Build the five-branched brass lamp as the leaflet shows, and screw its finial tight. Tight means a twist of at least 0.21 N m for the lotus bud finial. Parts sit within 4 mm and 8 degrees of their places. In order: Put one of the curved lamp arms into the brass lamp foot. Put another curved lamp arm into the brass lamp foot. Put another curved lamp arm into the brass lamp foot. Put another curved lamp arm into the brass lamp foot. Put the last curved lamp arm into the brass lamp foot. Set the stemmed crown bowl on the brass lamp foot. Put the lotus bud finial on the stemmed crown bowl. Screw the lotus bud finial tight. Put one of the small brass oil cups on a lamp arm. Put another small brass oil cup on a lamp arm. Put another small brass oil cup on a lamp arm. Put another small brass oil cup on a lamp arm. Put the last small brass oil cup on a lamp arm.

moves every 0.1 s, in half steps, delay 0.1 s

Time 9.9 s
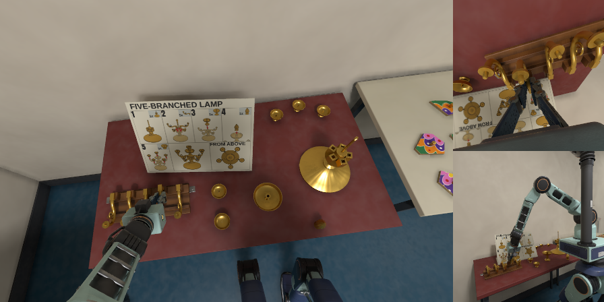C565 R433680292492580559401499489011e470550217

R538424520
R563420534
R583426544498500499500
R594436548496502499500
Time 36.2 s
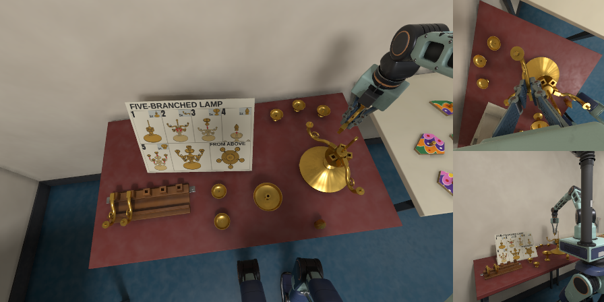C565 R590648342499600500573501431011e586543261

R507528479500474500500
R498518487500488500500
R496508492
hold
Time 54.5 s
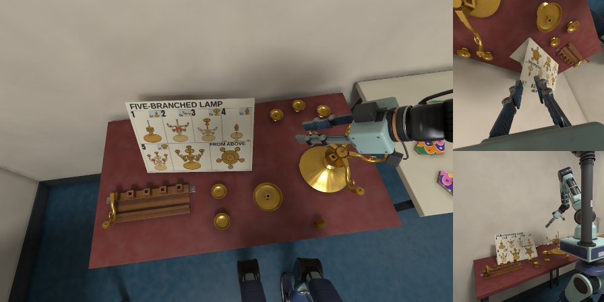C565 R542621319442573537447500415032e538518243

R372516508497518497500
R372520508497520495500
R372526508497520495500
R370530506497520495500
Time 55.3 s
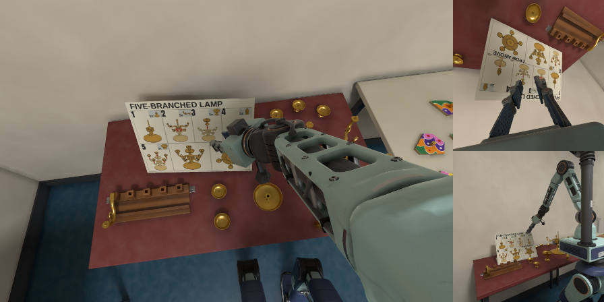C565 R486633320459578547424500435032e524514227

R374544488497520497500e420530502
R376544482497520497500e421534498
R376542476498520499500e423534497
R376542468500520500500
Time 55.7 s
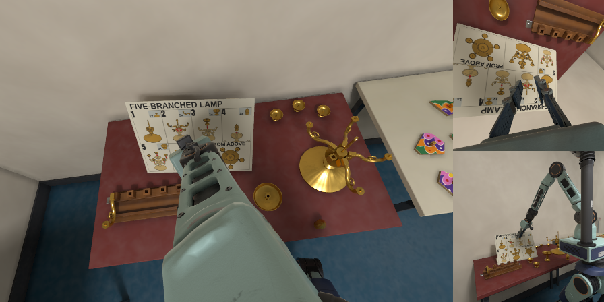C565 R459642316469580551415500447032e507520227

R382542463502518501500
R383542457502518501500
R383542451502518501500
R384544447503520503500
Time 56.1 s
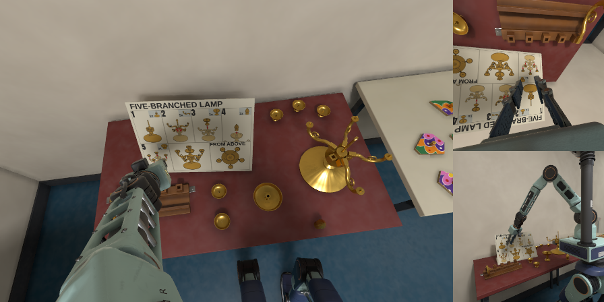C565 R434652307477580555408500460032e492529226

R388544444505520504500e426564477
R389546440506518502500e431570479
R393548441506518502500
R397554441506518502500
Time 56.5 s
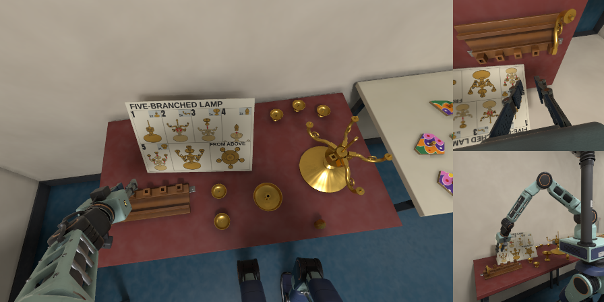C565 R410662294485578560403501475032e476543222

R402558444506516502500
R419558456505512504500
R445552475503508503500
R469538491503504503500
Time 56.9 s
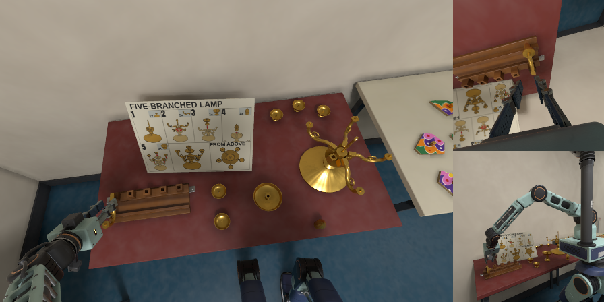C565 R391674283492576564401501487032e462563217

R487522502
R497510503
R499504502
hold
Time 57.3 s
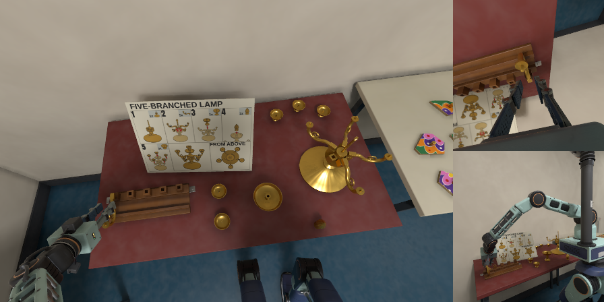C565 R388679282492575565401500488032e459571216

hold
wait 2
R498514506
R497530510499502502500
R498542514
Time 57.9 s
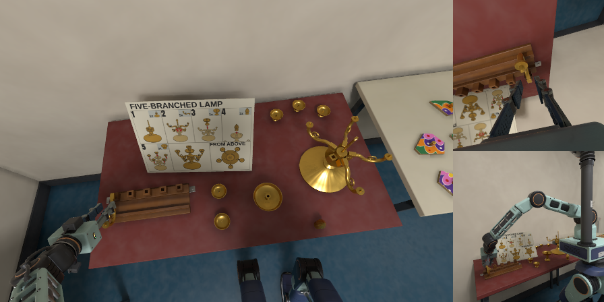C565 R388680283492575565401500488032e459572216

R498540514
R499528510
R498512506
hold
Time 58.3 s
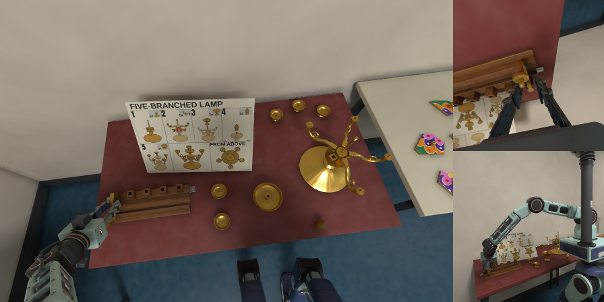C565 R387688286492576565401499489032e457579218

R500500500
R500500500500500500468
hold
hold
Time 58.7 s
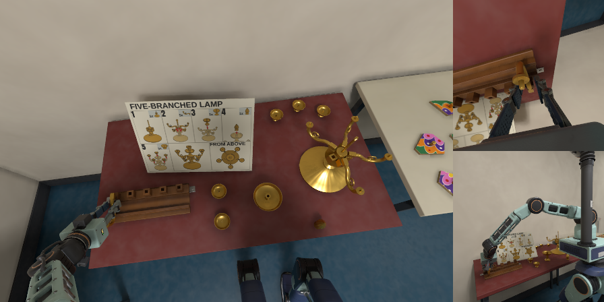C565 R387688286492576565401499489031e457580218

hold
hold
hold
hold
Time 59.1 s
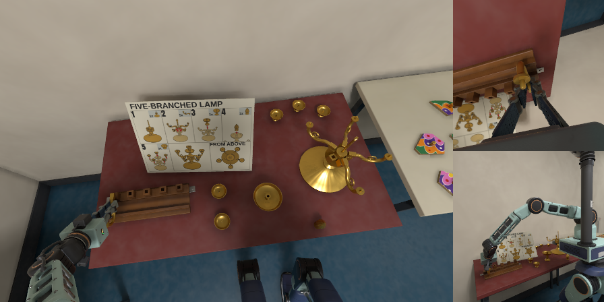C565 R387688286492576565401499489011e457580218

hold
R501486498
R501472498
R500462500
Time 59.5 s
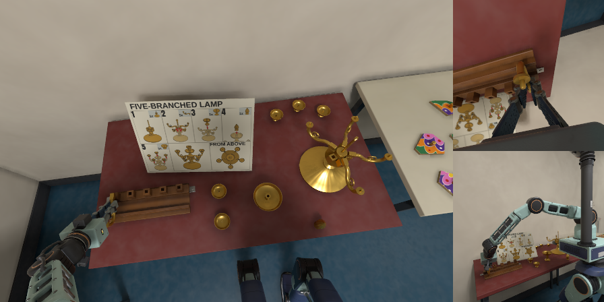C565 R387687286492576565401499489011e457579218

R502458501
R512446502500504500500
R530436503498508499500
R562428511498518499500
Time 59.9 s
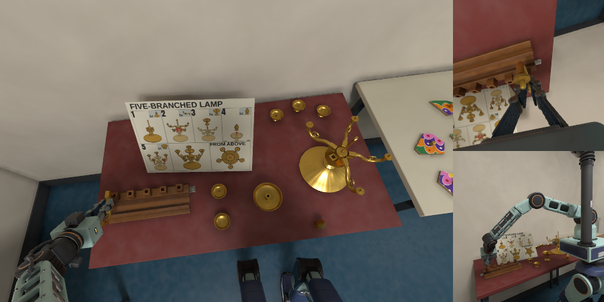C565 R388678286492576565401499490011e459571217

R591428516498528499500
R609438519499532497500
R619450520499534497500e539434510
R623460523499536497500
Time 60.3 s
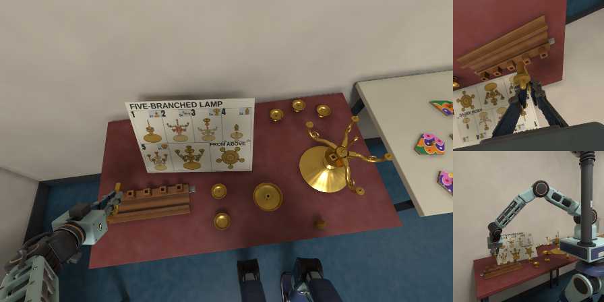C565 R406663289503576564400498506011e467555217

R624466524498536499500
R626474525501536498500
R628480527501536498500
R628484527501534498500
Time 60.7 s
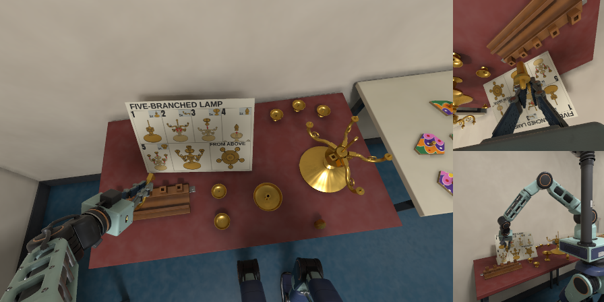C565 R436656295521577561406498534011e477541219

R630486528501532498500
R626490527501530498500
R628492525501530498500
R627494523501526498500
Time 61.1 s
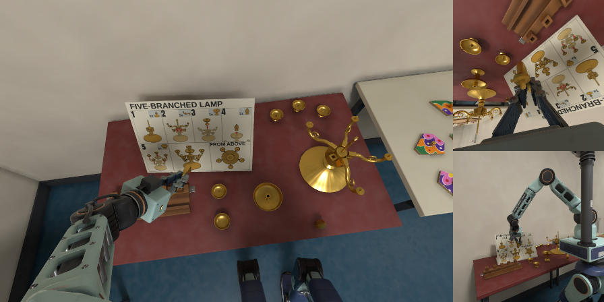C565 R460653300533577555415499553011e482536222

R629494521501526498500
R626494520501524498500
R628492519501522498500
R627492514501522498500
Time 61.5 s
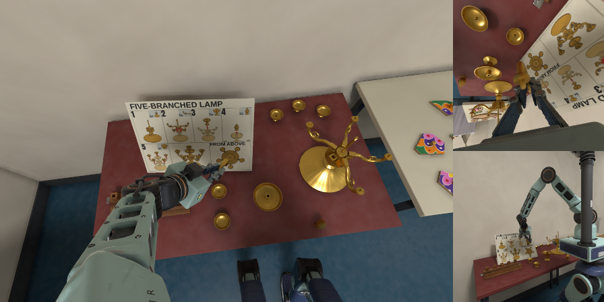C565 R491652306544576548428499569011e490531226

R626492514500520500500
R626492514500520500500
R628492513501520498500e535486528
R629494511501518498500
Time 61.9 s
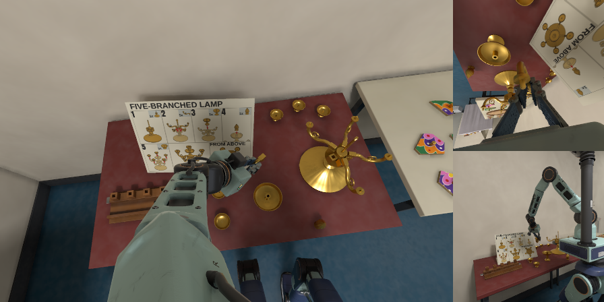C565 R515651309550576541438499578011e495528229

R628494513500518500500
R624496511500516500500
R624500511501516498500
R622506511501514498500
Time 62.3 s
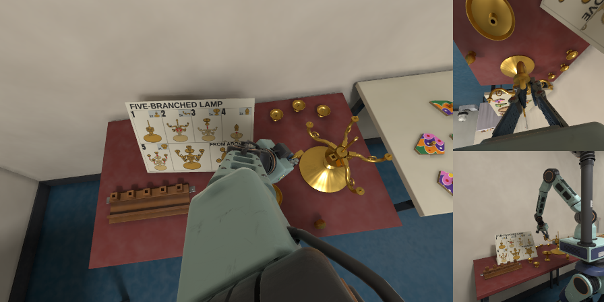C565 R543650312556576534449499586011e502526237

R612510512500512500500
R587514510500510500500
R553516510
R525514506501502498500
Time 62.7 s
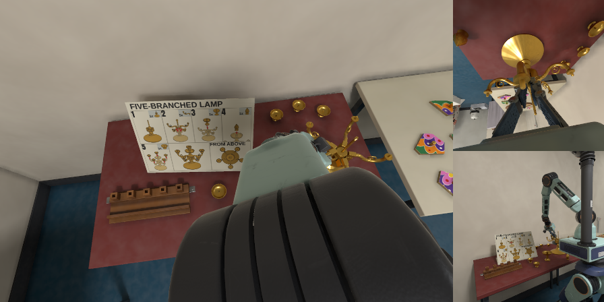C565 R567653315559576529457499590011e505530246

R511508504
hold
R500500500
hold
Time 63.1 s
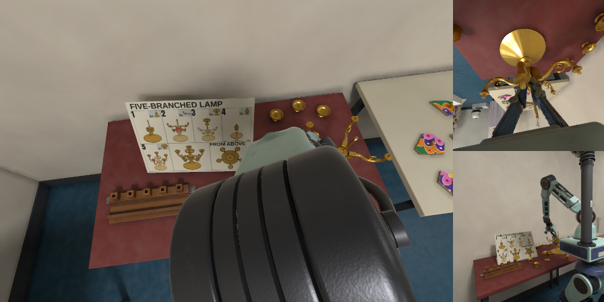C565 R570655316560575528458499591011e504532250

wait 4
R498504499499500502500
R498508499
R498512499501500503500
R498514499
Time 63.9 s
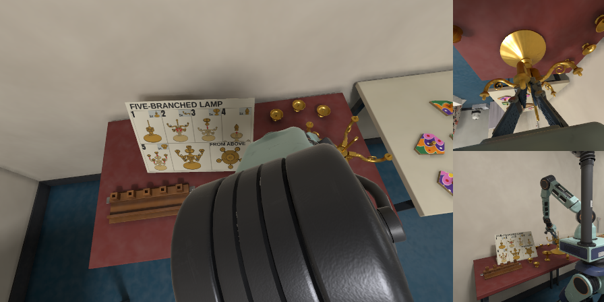C565 R570656316559576528458499591011e504533250

R501516498
R501516498
R500520500
R500522500
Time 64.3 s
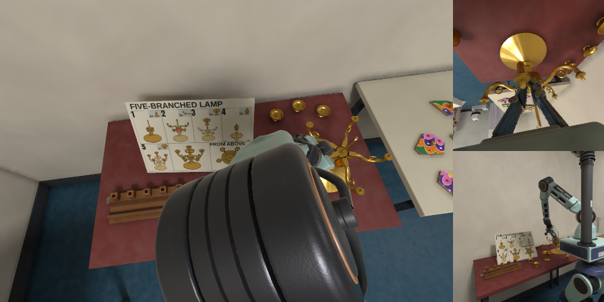C565 R570660316559576529458498591011e501536252

R500518500
R500512500
R500506500
hold
